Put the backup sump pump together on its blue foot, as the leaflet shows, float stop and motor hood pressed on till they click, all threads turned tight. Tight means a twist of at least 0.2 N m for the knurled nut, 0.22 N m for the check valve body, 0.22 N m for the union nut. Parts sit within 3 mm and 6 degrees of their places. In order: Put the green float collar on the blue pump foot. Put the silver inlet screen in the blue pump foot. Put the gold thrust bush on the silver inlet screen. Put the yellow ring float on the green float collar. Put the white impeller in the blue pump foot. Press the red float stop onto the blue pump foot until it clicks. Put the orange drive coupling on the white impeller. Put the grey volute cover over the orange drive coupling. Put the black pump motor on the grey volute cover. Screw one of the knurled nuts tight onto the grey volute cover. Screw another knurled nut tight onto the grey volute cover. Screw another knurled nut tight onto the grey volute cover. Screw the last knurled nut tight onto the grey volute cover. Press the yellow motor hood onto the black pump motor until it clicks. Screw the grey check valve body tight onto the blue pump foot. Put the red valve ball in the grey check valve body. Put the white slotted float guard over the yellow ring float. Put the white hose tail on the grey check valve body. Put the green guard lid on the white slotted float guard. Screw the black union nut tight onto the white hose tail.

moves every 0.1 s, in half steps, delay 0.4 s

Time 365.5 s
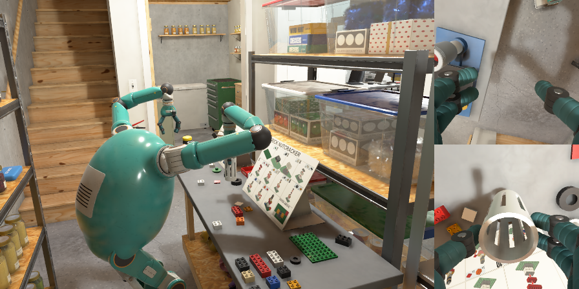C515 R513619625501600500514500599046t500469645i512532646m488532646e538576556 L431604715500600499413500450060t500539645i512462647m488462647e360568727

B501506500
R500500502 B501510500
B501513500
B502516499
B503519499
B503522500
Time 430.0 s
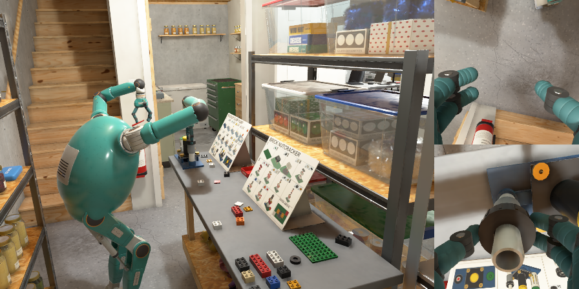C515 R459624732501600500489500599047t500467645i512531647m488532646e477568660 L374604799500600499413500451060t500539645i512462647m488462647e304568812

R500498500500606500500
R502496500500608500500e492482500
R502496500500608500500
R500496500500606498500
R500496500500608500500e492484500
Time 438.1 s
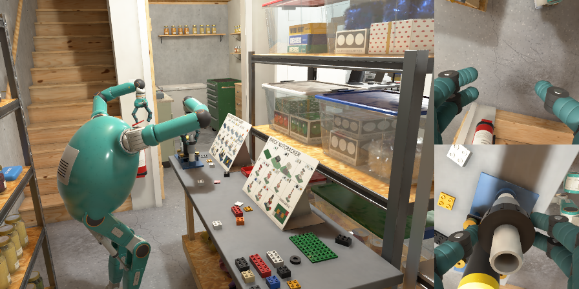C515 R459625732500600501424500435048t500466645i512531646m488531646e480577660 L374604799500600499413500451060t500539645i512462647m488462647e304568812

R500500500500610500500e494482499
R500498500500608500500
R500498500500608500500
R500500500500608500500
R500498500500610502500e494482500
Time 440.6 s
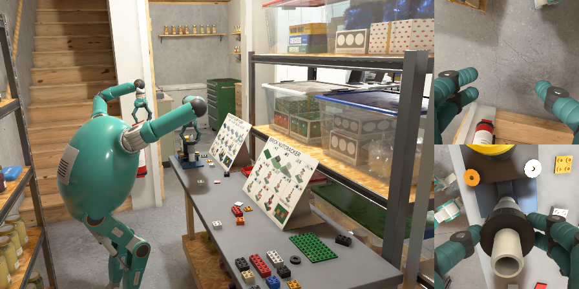C515 R459625733501600501598499518045t500468645i512528646m488532646e475564660 L374604800500600499413500451060t500539645i512462647m488462647e304568812

hold
hold
hold
R500500500500500500500
hold
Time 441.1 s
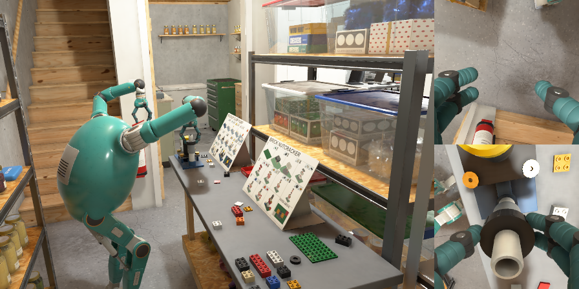C515 R459625733501600501598499518045t500467645i512527646m488532646e475564660 L374604799500600499413500451060t500539645i512462647m488462647e304568812

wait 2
Rt500530489i500481494m500473492
Rt500515497i500491498m500487498
Rt500499500i500500501m500500501
Rt500498500i500502500m500501500
Rt500497500i500503500m500502500
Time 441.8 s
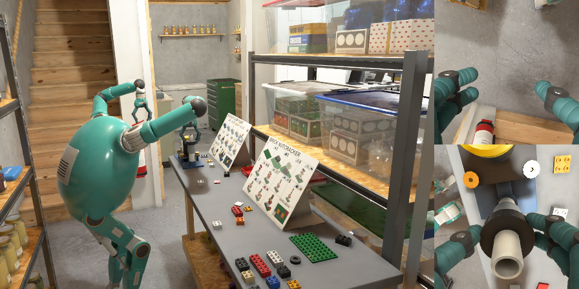C515 R459625733501600501598499519046t500467645i512528646m488533646e475564660 L374604799500600499413500451060t500539645i512462647m488462647e304568812

Rt500497500i500504500m500503500
Rt500495500i500509500m500506500
Rm500505500
Rt500498500m500502500
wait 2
R501492494498504500500
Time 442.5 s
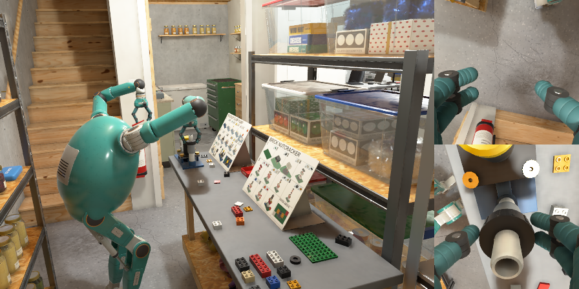C515 R459625733501600501598499518057t500462645i512534647m488538647e475564660 L374604799500600499413500451060t500539645i512462647m488462647e304568812

R502482484498506500500
R503472466498504500500
R505464448
R506460434
R507460425500500502500
R508462421
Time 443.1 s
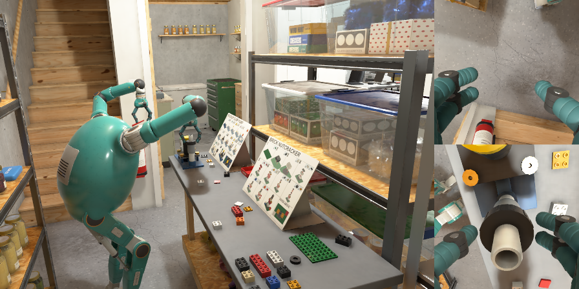C515 R459623732501600500599499515061t500460645i512538646m488539647e475563659 L374604799500600499413500451060t500539645i512462647m488462647e304568812

R508462420498500501500
R508464426
R507470438
R504478452
R504484466
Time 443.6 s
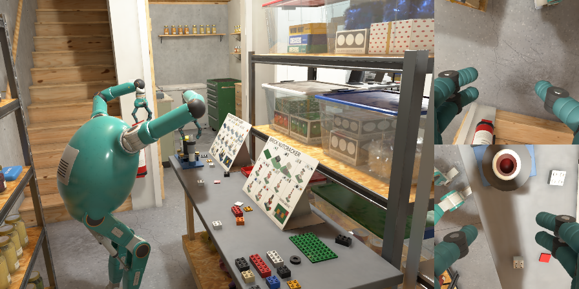C515 R461612714501600500599499515061t500460645i512538646m488539647e474562641 L374604799500600499413500451060t500539645i512462647m488462647e304568812

R502490482
R500496494
hold
hold
hold
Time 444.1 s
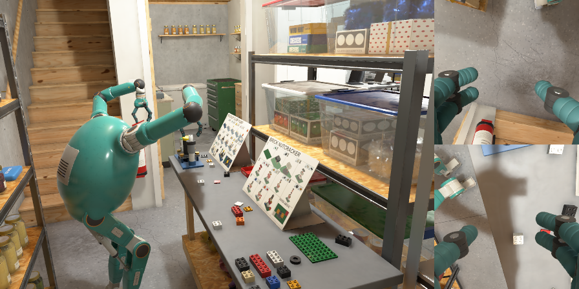C515 R463605698500600500599500514061t500460645i512538646m488539647e471563626 L374604799500600499413500451060t500539645i512462647m488462647e304568812

hold
hold
hold
hold
hold
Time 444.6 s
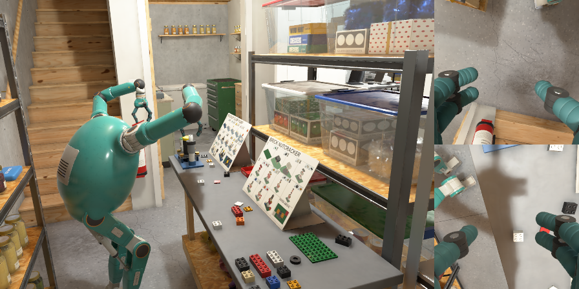C515 R463605697500600499599500515061t500460645i512538646m488539647e471563626 L374604799500600499413500451060t500539645i512462647m488462647e304568812

hold
hold
hold
hold
hold
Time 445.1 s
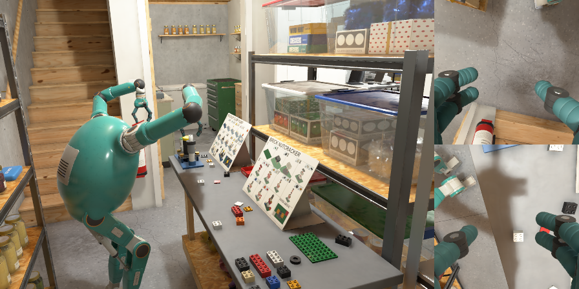C515 R463605697500600499599500514061t500460645i512538646m488539647e471563626 L374604799500600499413500451060t500539645i512462647m488462647e304568812

done
